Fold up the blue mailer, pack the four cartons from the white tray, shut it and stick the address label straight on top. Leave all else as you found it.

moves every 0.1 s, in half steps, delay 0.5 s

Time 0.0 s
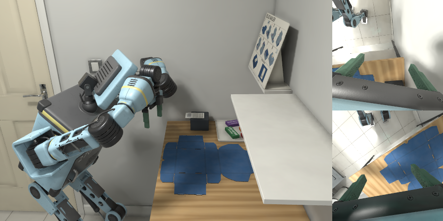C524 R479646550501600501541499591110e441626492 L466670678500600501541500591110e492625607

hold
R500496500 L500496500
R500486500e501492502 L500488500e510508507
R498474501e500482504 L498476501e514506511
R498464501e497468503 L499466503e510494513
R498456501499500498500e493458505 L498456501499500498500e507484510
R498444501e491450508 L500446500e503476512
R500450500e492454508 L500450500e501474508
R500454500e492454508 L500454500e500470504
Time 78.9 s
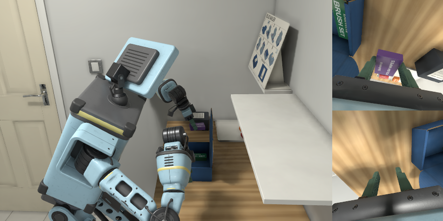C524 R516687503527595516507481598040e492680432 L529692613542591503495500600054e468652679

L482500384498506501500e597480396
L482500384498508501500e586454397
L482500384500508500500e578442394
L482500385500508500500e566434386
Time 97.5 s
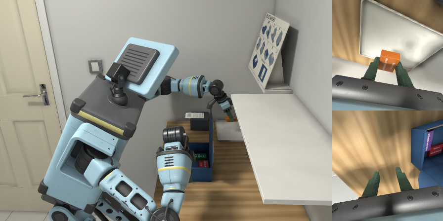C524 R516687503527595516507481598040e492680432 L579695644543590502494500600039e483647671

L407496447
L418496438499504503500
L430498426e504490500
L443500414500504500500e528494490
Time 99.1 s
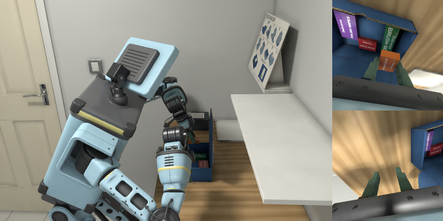C524 R516687503527595516507481598040e492680432 L524692577542591498506499600039e501645655

hold
hold
L501540502
L501576502
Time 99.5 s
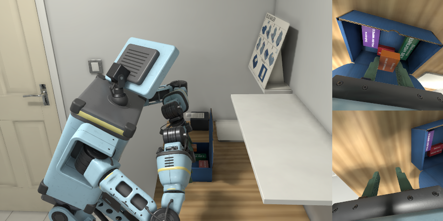C524 R516687503527595516507481598040e492680432 L521692565542591497507500600039e510646644

L501588502
L501580502e494540501
L500568500502500499500
L500554500502500499508
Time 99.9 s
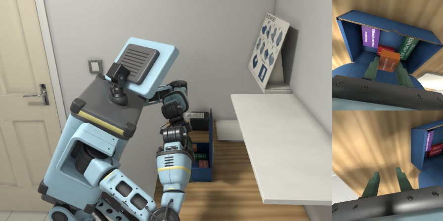C524 R516687503527595516507481598040e492680432 L521695565542591497508500600039e509648644

L500532500
hold
hold
L500492500
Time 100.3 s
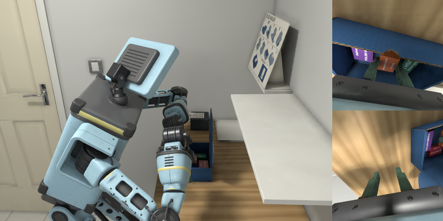C524 R516687503527595516507481598040e492680432 L521712566542591497508500600039e508657644

L500452500
L500410500e508448503
L497394503498500501500e504434509
L498398514496500502497
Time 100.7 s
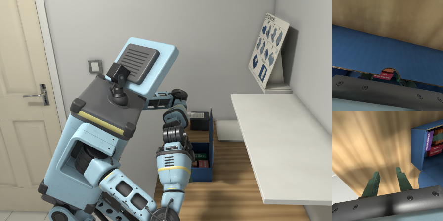C524 R516687503527595516507481598040e492680432 L521716566542591497508500600047e508660644

L498416540495500504500
L497434569492500506500
L495446588490502507500
L496450596489502509497
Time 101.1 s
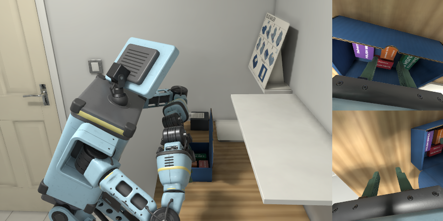C524 R516687503527595516507481598040e492680432 L521701566542591497508500600047e509651645

L496452596489500509496
L497456589488500507500
L496472556493500505500
hold
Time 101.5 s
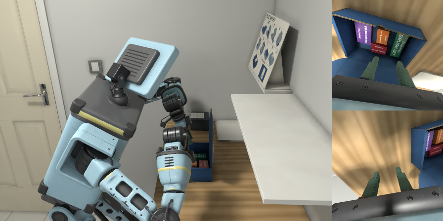C524 R516687503527595516507481598040e492680432 L521685579539592491508506599044e496643661

hold
L504502498500500500500
hold
hold
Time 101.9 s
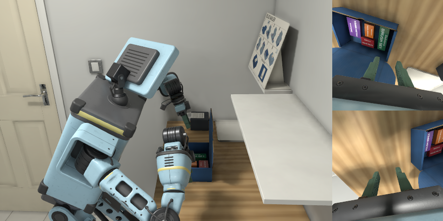C524 R516687503527595516507481598040e492680432 L520676597533593484508514599040e475642676

hold
L499500498
R500502500 L500502500e499492498
L500502500e496492502
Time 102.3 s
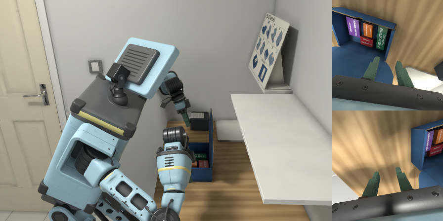C524 R516687503527595516507481598040e492680432 L520676597533593484508514599040e475642676

Re490492493 Le496488502
R500502500e486488493 L500502500e496486500
Re481486491 Le494482501
Re478482490 L500504500e494478501
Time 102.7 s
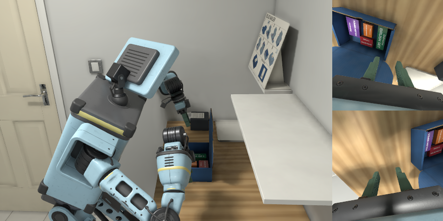C524 R516687503527595516507481598040e492680432 L520677597533593484508514599040e475641676

R499502498e474478490 Le494474501
R499504498e471474489 Le491470500
Re469470490 L501502502e491468500
Re467468490 Le491468500
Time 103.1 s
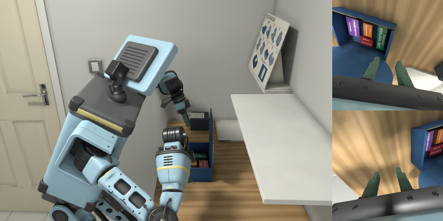C524 R516687503527595516507481598040e489678431 L520677596533593484508514599040e474638676

Re466466493 L500502500501500502500e492466497
Re466464493 L500502500e494464496
Re467462495 Le491464495
Re467460495 L500500500e489464496
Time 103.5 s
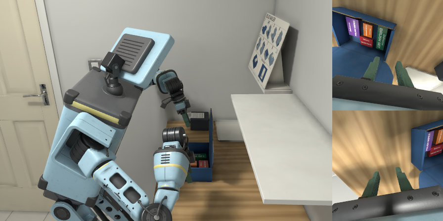C524 R516687503527595516507481598040e484672429 L520677596533593484508514599040e472632677

R498500501e468460497 Le489466494
R498500501e473466499 L500500500e491470495
R500500500e480474500 L500500500e491476495
R500498500e485482500 Le494484496
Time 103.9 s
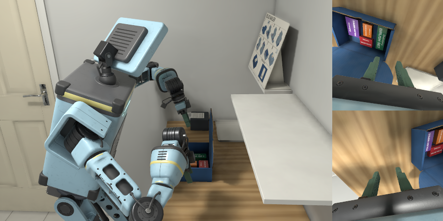C524 R516687503527595516507481598040e477664427 L520677596532593484508514599040e470625676

Re489486500 L501496502499498498500
hold
L500498500
hold
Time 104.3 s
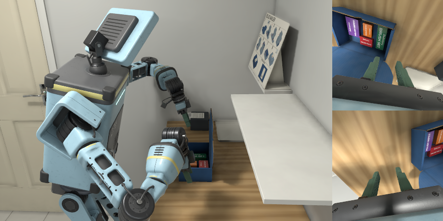C524 R516687503527595516507481598040e471657427 L520677596532593484508514599040e468618675

hold
hold
hold
R504498498 L503498501 B499500500
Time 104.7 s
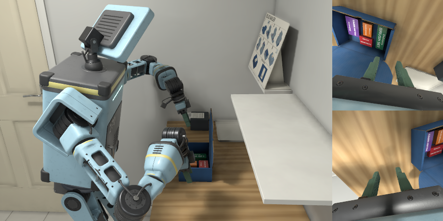C524 R516687503526595516507481598040e469655427 L520677597533593484507514599040e467617674

R509498500 L507498501 B497500499
R514498502 L512498501 B494499499
R517498504 L515498504 B491499499
R521498504 L519498505 B488499498
R526498504500498500500 L522498506 B486498497
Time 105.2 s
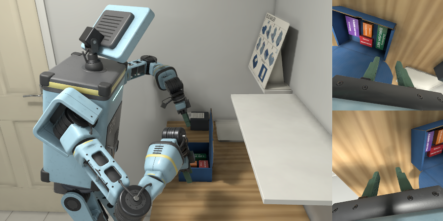C524 R516687503527595516507481598040e469655427 L520677597533593484507514599040e467617674

R529498507 L524498505 B486498497
R530498504 L526498504500498500500 B486498498
R528500505 L526498504 B487499498
R526500504 L524498505 B488499498
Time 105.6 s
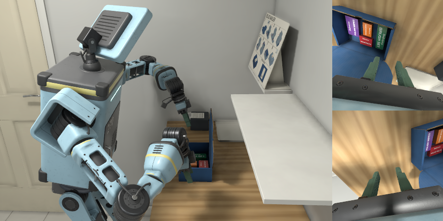C524 R517687503527595516507481598040e467655428 L520677597533593484508514599040e465617673

R521498504499498498500 L519498505 B490499498
R516498502 L514500502 B492499499
R511500500500500500500 L509500500 B495499499
hold
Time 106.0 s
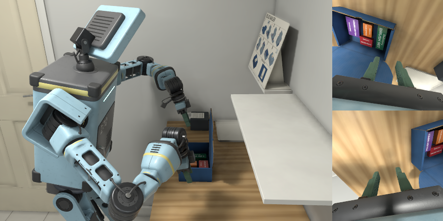C524 R516687503526595516507481598040e463654430 L520677597532593484507514599040e462617672

R503500501
L501500502
hold
hold
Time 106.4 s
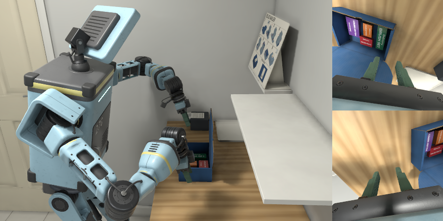C524 R516687503527595516507482598040e460654431 L519677597533593484508514599040e460617670

hold
hold
L503500501500502500500
L507494506503516501500
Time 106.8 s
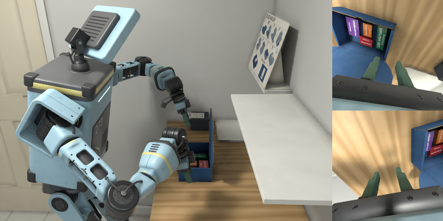C524 R516687503527595516507481598040e461654431 L520677597533593484508514599040e460617670

L512486512504530500500
L518482516506538499500
R501498502500498500500 L518482516506538499500
R506492504500484496500 L517484514507538501500
R511484506502470490500 L517484514507538501500
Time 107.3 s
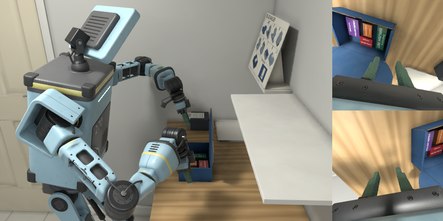C524 R516687503527595516507481598040e461654431 L520677597532593484510514599040e460617671

R514480507504464489500 L517484514506538499500
R514478507502464490500 L516482517506538499500
R515478509502464490500 L516482517507538501500
R515478509502464490500 L517484514507538501500
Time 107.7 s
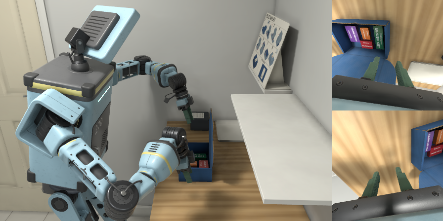C524 R516686504527595517505481598040e461653431 L523673600527594480536509593040e459615671

R515480509502464490500 L517486514506538499500e513488490
R512480508504464489500 L517484514506538499500
R514478507504464489500 L518482516506538499500
R514480507501464488500 L517486514507538501500
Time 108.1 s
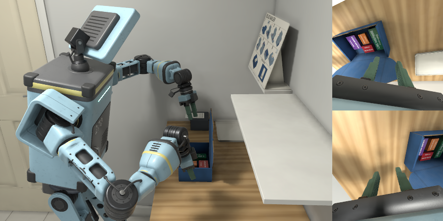C524 R519682505528592526478480596040e461651429 L527670604520595478561506579040e461614670

R515478509501464488500 L518486512507538501500
R513478510502464490500 L520486506506538499500
R515478509502464490500 L525490498506538499500
R515480509504462489500 L529494492506538499500
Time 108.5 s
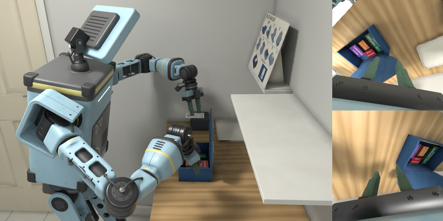C524 R522678507527590535452481585040e462648428 L531666607513597478581502559040e463612668

R517482510504462489500 L534496483507538501500
R520484511502464490500 L538498477507538501500
R525486513501464488500 L540498472506538499500e546490449
R531490515501464488500 L536500473506536499500
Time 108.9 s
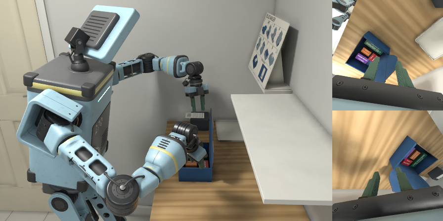C524 R525673509523587543429484569040e464646429 L535663609507598480594501534040e469612664

R536494517502464490500 L523500483504522498500
R539496520502464490500 L508498494502508499500
R543500523501464488500
R540500522501466488500
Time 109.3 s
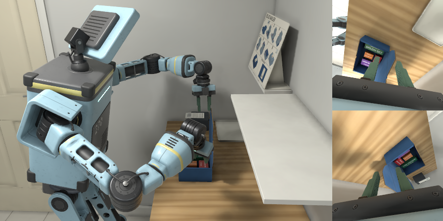C524 R529669511516585551412489546040e467644432 L543662605500599483600501506040e478611654

R525500513501478493500
hold
hold
hold
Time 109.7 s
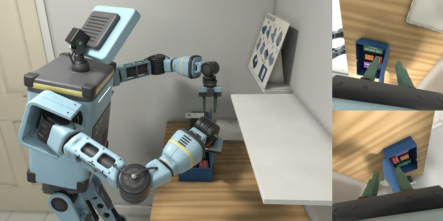C524 R537668515508583556402496520040e473642441 L547662602498599486600501492040e481610650

hold
hold
L501500502
L501500502
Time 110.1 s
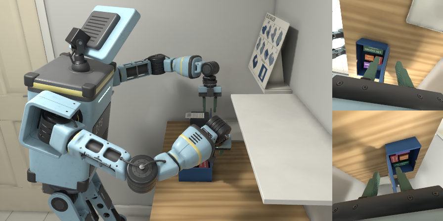C524 R541668518503582557400499507040e476641445 L547662602498599486600501492040e481610650

hold
hold
R502522514 L499526498
R504544529 L500552496
R503556536 L499566494
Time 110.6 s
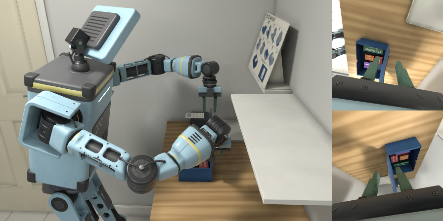C524 R541668517504582557400500507040e476641445 L547662602498599486600501492040e481610650

R504548533e501514522 L501558493
R500530520 L498536496
L500514500
L500502500
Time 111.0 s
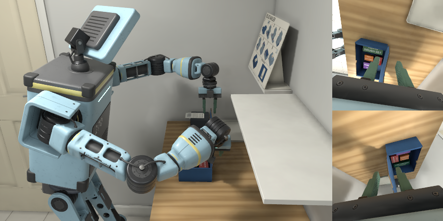C524 R541673520504582557400499507040e476643448 L546668602498599486600501492040e481613650

R500500500500500500460 L499500498500500500460
hold
hold
hold
